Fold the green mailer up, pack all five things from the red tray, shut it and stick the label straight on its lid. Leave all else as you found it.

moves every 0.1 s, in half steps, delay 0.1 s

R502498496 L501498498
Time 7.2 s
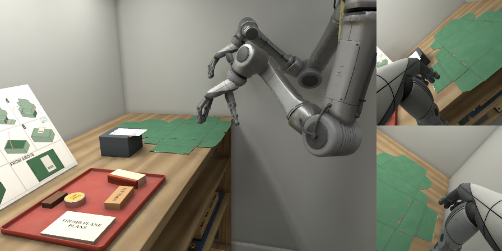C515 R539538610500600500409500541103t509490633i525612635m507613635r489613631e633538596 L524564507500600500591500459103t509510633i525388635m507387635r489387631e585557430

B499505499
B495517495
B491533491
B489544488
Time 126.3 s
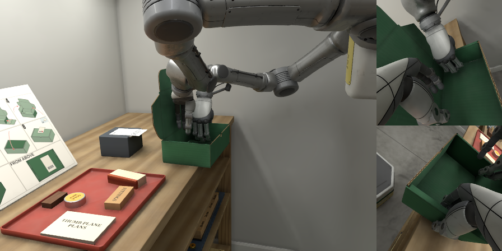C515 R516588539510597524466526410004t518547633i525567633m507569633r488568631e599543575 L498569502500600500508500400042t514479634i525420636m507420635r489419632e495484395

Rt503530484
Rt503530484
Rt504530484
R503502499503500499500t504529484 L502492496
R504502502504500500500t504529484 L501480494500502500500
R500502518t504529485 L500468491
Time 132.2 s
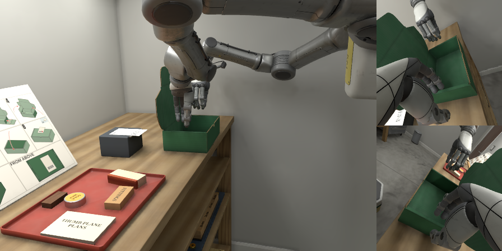C515 R514564576502600491462493408030t516531632i525576635m506579635r489578631e604528589 L497562500500600500507500400042t514479634i525420636m507420635r489419632e496477392

R537484525463540489500t499494501i500501500m500499500
R523496525471544486500
R502516528486554478500i500501500
R485530531495562473500
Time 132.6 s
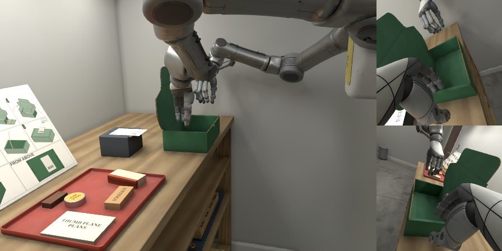C515 R521561580505594466435477427035t515526634i525577635m506578635r489578631e615531592 L497562500500600500507500400042t514479634i525420636m507420635r489419632e496477392

R478530531496562476500
R478526531494562479500
R479522534494562486500
R478518536494562490500
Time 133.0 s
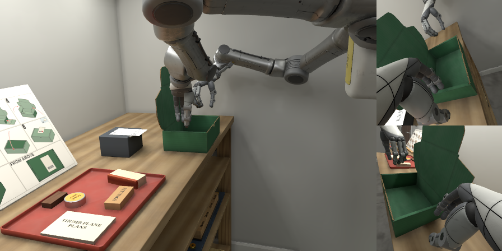C515 R517567587506591459407490465036t514525634i525577635m506578635r489578631e619533592 L497562500500600500507500400042t514479634i525420636m507420635r489419632e496477392

R479512534492560494500e519514498
R481508535488558497500
R481502535486556502500
R481498531486554506500
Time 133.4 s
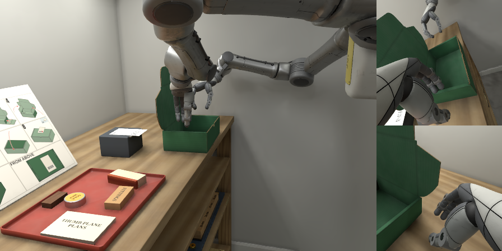C515 R511570595492587452401496509036t514525634i525577635m506578635r489578631e624537592 L497562500500600500507500400042t514479634i525420636m507420635r489419632e496477392

R481492529485550508500
R484486528483548512500
R485482526481544515500
R488476521478542518500
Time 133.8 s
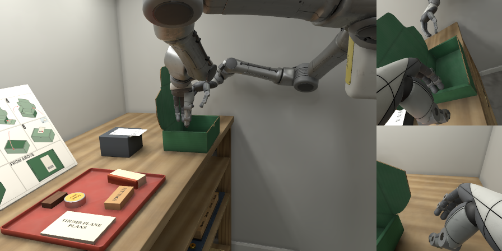C515 R506568602469580449411495546036t514525634i525577635m506578635r489578631e628543589 L497562500500600500507500400042t514479634i525420636m507420635r489419632e496477392

R491472518476538522500
R494468513477534524500
R496464509474530525500
R499462502473526527500
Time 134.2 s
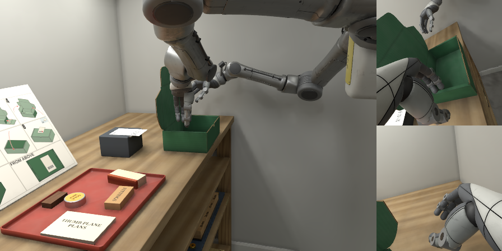C515 R503562607443564448429493570036t514525634i525577635m506578635r489578631e631551583 L497562500500600500507500400042t514479634i525420636m507420635r489419632e496477392

R500458496472520529500
R504456491471516528500
R510454485468512529500
R510464485475508523500
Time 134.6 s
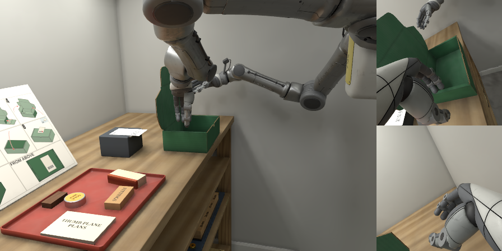C515 R502552607425540448442497581036t514525634i525577635m506578635r489578631e631560574 L497562500500600500507500400042t514479634i525420636m507420635r489419632e496477392

R504482491
R500494496498500504500
R501498498
hold
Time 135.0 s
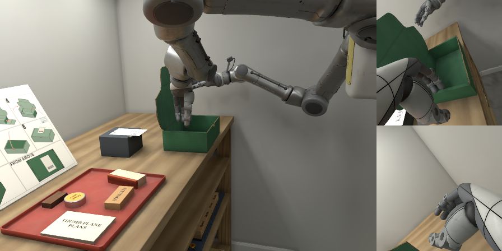C515 R503547605419526447445500584036t514525634i525577635m506578635r489578631e632563570 L497562500500600500507500400042t514479634i525420636m507420635r489419632e496477392

hold
hold
R504494495
R504494495
hold
